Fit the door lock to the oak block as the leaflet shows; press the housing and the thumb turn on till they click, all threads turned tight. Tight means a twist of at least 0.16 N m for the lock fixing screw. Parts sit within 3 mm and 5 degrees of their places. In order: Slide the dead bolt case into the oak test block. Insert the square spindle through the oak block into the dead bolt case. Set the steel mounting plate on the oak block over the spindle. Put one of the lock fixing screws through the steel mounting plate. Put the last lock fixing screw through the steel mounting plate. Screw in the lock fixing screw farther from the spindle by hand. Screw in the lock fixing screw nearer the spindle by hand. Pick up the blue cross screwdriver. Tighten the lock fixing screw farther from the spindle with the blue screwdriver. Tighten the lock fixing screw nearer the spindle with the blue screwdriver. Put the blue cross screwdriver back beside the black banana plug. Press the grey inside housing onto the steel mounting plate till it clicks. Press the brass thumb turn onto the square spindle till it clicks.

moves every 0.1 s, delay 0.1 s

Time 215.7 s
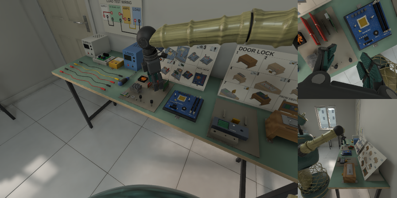C542 R515599388517598506525502403070e610521331

R539515465498519509500e557514470
R531512472498517509500
R522509480498514507500
R512505488499509504500
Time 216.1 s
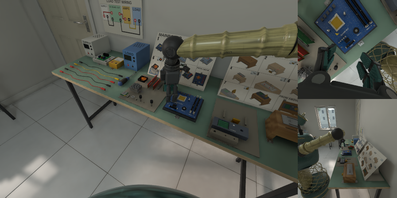C542 R531605374504600501498502400070e633525319

R504503495500504502500
R501501499
hold
hold
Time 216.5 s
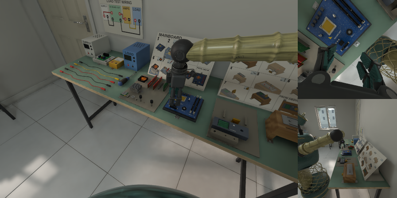C542 R534606371500600501490501401070e638527315

hold
hold
B500500492
B500500478
R501499499 B500500462
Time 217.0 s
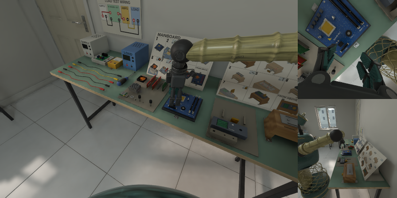C542 R534606371500600501490501400070e638527316

R502499499 B500500448
B500500438
R501500499 B500500432
B500500430
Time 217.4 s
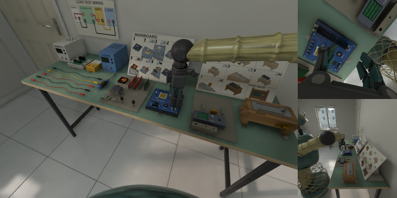C542 R535606371500600501490501400070e636527318

B500500432
B500500438
B500500449
B500500462
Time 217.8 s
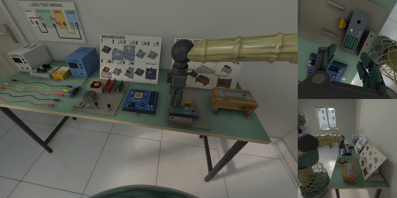C542 R535606371500600501490501400070e637527317

R498500501 B500500478
hold
R497500501
hold
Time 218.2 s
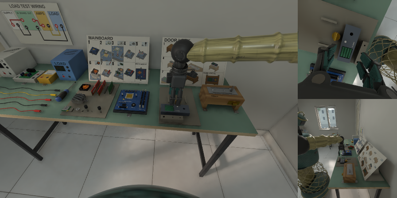C542 R535606371500600501490501400070e639527315

hold
hold
R499502500
R499506500500500500497
R498514500
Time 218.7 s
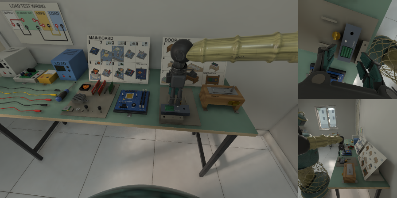C542 R534606371500600501490501400070e638527315

R497521501
R496526501500499500500
R496528501
R498525501e498514508
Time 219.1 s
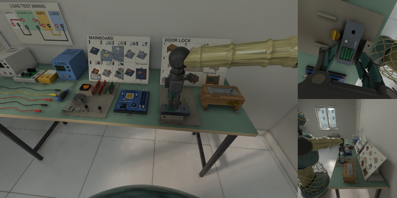C542 R533615371500600501491501400067e637530318

R499519501
R499515500499500501500
R499512499
R500508500500500500500
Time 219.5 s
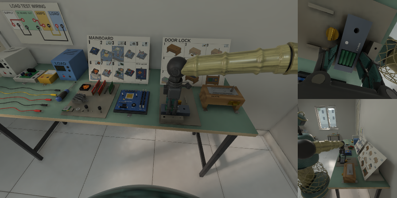C542 R532624371500600500491500400067e636535320

R500504500
hold
hold
R500500500500500500460
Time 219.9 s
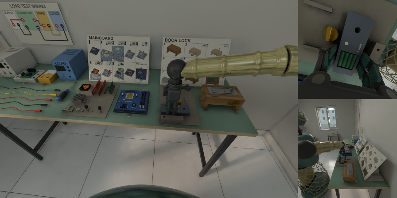C542 R532626371500600500491500400067e636536321

R500500500500500500460
R500500500500500500460
R500500500500500500490
R500500500500500500490
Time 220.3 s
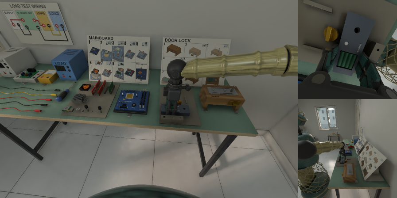C542 R533626371500600500491500400057e636536321

R500500500500500500490
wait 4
R499499500
R499498500
R500493500
R502487500
R506478501
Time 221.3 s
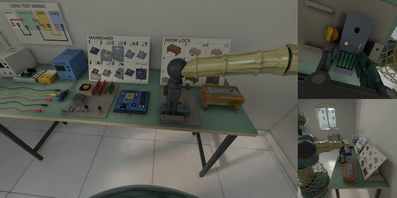C542 R533624371499600500491500400057e636535320

R512471504
R522466507e514491483
R531465509e520493478
R538466511e521493476
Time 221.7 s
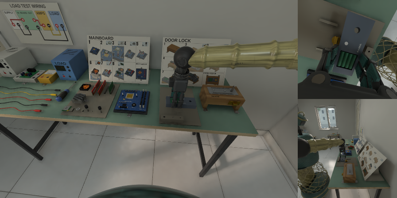C542 R540612373499600500491500400057e641531315

R543468513e522495475
R545471513e521497475
R546474514e519499477
R547476514e518500478
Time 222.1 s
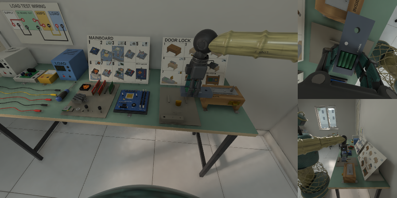C542 R558599379499600500491500400057e650529304

R548478514e517501479
R550482515e515503481
R550486515e514504483
R548493515501501499500e513506485
